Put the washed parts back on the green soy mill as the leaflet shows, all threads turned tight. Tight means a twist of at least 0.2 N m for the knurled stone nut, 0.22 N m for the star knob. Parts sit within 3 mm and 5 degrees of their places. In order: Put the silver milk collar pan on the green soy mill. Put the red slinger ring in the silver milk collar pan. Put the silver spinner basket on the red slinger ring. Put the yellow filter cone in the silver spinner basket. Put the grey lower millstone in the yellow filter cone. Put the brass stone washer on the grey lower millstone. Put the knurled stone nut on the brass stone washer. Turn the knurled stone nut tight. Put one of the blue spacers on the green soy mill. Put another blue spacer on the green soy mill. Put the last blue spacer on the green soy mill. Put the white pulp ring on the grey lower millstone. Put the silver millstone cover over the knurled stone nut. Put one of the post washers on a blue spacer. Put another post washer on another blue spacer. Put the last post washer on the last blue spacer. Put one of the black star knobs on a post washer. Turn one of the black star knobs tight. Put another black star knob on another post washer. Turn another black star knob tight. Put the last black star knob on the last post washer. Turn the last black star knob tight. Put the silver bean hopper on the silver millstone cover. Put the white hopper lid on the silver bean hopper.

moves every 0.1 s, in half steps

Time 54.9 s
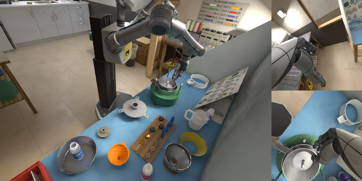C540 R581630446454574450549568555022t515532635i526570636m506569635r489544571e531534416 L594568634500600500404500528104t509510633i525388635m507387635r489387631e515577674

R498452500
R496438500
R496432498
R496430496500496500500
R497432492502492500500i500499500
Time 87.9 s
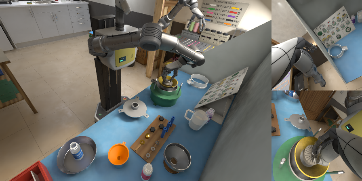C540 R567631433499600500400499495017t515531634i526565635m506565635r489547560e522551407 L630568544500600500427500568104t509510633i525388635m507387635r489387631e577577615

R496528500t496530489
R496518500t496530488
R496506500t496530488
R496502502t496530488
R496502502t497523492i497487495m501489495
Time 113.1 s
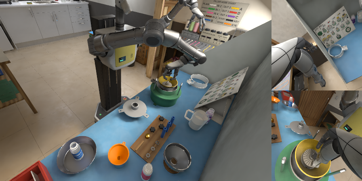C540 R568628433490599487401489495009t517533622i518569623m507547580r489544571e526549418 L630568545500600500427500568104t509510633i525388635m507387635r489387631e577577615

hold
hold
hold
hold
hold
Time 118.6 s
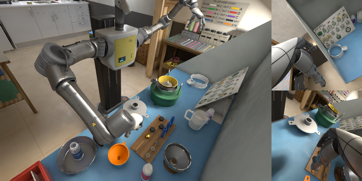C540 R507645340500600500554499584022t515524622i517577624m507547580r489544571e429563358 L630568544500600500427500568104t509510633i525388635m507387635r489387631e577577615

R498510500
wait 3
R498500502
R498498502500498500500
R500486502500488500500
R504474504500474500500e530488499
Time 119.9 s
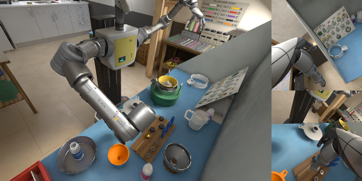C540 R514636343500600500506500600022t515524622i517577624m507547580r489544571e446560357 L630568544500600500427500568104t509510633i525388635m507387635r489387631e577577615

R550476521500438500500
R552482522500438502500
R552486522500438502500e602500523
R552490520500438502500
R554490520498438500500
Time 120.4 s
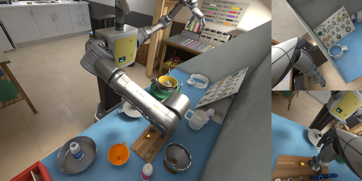C540 R529631348500600500449500586022t515524622i517577624m507547580r489544571e471560361 L630568544500600500427500568104t509510633i525388635m507387635r489387631e577577615

R554490520498438500500
R552492520500438500500
R552492520500440500500
R552492518498440500500
R552492518498438500500
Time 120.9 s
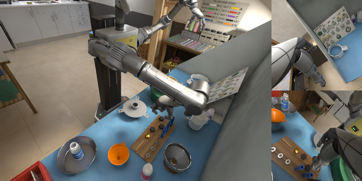C540 R544629353500600501410500544022t515524622i517577624m507547580r489544571e492561371 L630568544500600500427500568104t509510633i525388635m507387635r489387631e577577615

R552492520498438500500
R552492518498438500500
R554490518498438498500e553486548
R554492518500440498500
R554490518500438500500
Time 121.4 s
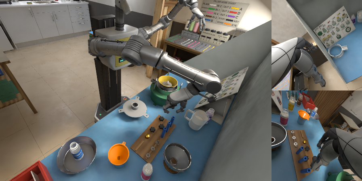C540 R560627358500600501401500487022t515524622i517577624m507547580r489544571e506557383 L630568545500600500427500568104t509510633i525388635m507387635r489387631e577577615

R555492516498438500500
R557492516498438498500
R557492516498438498500
R557490514500440498500
R553492514500446498500
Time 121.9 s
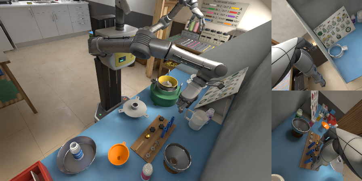C540 R576625362499600501425500434022t515524622i517577624m507547580r489544571e513554392 L630568545500600500427500568104t509510633i525388635m507387635r489387631e577577615

R543492511500454498500
R531494509500466498500
R517496506500480498500
R510498503498486498500
R508498501500490498500
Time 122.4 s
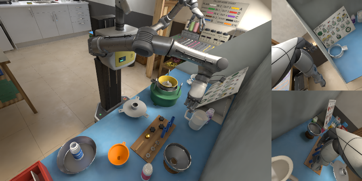C540 R585624364499600500447500415022t515524622i517577624m507547580r489544571e515552395 L630568544500600500427500568104t509510633i525388635m507387635r489387631e577577615

R504498500500494498500
hold
hold
hold
Re507498511
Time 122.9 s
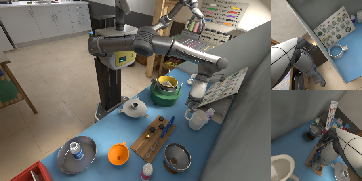C540 R586624364500600500449500414022t515524622i517577624m507547580r489544571e515552395 L630568544500600500427500568104t509510633i525388635m507387635r489387631e577577615

Re510490519
R496496502e512486523
Re511488525
R496492502500502500500e510490523
R493472507500504500500e503490512
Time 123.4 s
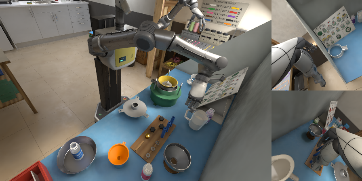C540 R586623364500600500448500414022t515524622i517577624m507547580r489544571e516548400 L630568545500600500427500568104t509510633i525388635m507387635r489387631e577577615

R492454521500506498500e496488502
R485450545500510500500e493482505
R479454568500514500500e496468520
R474468588500514500500
R473482598500514500500
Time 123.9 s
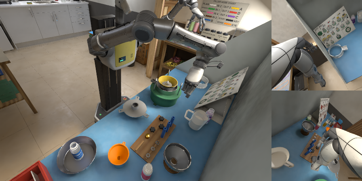C540 R582612381501600499440500420022t515524622i517577624m507547580r489544571e513538403 L630568545500600500427500568104t509510633i525388635m507387635r489387631e577577615

R473492598502514500500
R473498598502514502500
R473500598502514502500
R471500599502514500500
R471500601502514500500e510486539
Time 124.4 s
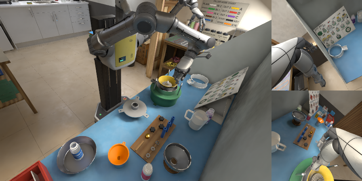C540 R575612408501600499430500429022t515524622i517577624m507547580r489544571e513532411 L630568544500600500427500568104t509510633i525388635m507387635r489387631e577577615

R473502602502514502500
R473502600502514502500
R473500600502514500500
R471500599502514500500
R471500599502514500500e515496546
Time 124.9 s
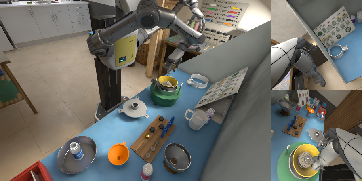C540 R569612435501600499421500438022t515524622i517577624m507547580r489544571e516529422 L630568544500600500427500568104t509510633i525388635m507387635r489387631e577577615

R473500600502516500500e518502542
R473502600502516500500e524522523
R473502600502514500500e530542505
R474502596502514502500e532550501
R475502586502512502500e534550506
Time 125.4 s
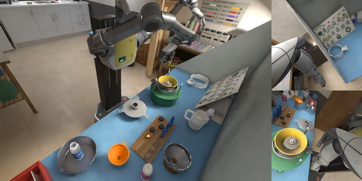C540 R563612461501600499414500449022t515524622i517577624m507547580r489544571e522534427 L630568544500600500427500568104t509510633i525388635m507387635r489387631e577577615

R478502576502510500500e531550507
R484500557502508500500e526546505
R488498535502506500500e518536502
R492500521502504500500e514526503
R492500515e512520505
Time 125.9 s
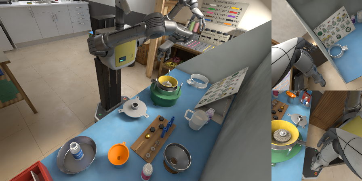C540 R560613473501600500411500454022t515524622i517577624m507547580r489544571e527543428 L630568544500600500427500568104t509510633i525388635m507387635r489387631e577577615

Re508512505
hold
hold
R495500487500514500500e496494496
R493500475500530500500e490486485
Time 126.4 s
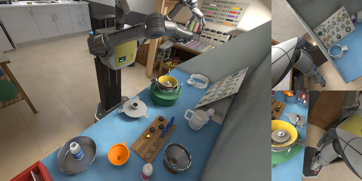C540 R560613472500600500408500461022t515524622i517577624m507547580r489544571e527543427 L630568545500600500427500568104t509510633i525388635m507387635r489387631e577577615

R492498465500544500500e486492466
R491500457500554500500e483502448
R489500451500560500500
R489502449500564500500
R489502449500564500500
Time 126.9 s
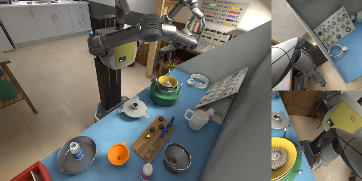C540 R558614460500600499401500514022t515524622i517577624m507547580r489544571e521542412 L630568544500600500427500568104t509510633i525388635m507387635r489387631e577577615

R489500449502564500500
R489500449502564500500
R489500451500562500500
R489502451500564500500
R489500451500562498500
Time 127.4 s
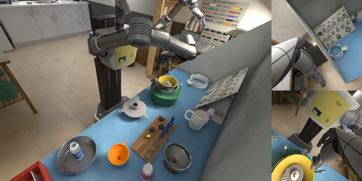C540 R556614446500600499427500568022t515524622i517577624m507547580r489544571e508543393 L630568544500600500427500568104t509510633i525388635m507387635r489387631e577577615

R489500451500560498500
R489500455502554500500
R491500467502542500500
R494500477500530500500
R496498485500518498500
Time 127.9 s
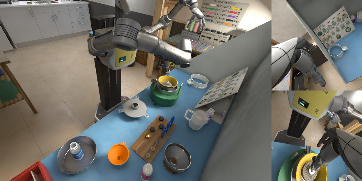C540 R554614437499600500460500592022t515524622i517577624m507547580r489544571e494542381 L630568544500600500427500568104t509510633i525388635m507387635r489387631e577577615

R495498491500512498500
R496498496500506500500
R496498498
hold
hold
R486500480500488500500
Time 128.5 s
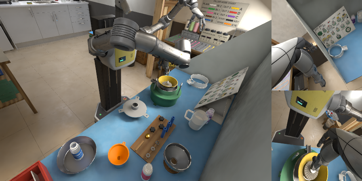C540 R554614436500600500464500593022t515524622i517577624m507547580r489544571e492542379 L630568544500600500427500568104t509510633i525388635m507387635r489387631e577577615

R474502461500476500500
R464504440500464500500
R456504425500454500500
R449504416500448500500
R445504410498444500500
